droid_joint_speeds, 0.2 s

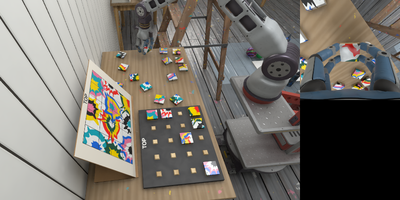R joints 36 50 75 0 55 95, 843 -406 61, 1 -1 -100, -66 -75 0, 45, tips 19 -31 146, 18 30 146, -18 30 146, -18 -31 147. Torso joints 386. Camera 896 555 746, -5 -62 -78, -100 9 -1

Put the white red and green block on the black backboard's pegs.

[-0.23, -0.46, 0.82, 0.00, -0.37, -0.09, 0.76, 0.000, 0.000, 0.000, 0.000, 0.003, 0.005, 0.000, 0.000, 0.000, 0.000, 0.000, 0.000, 0.000]
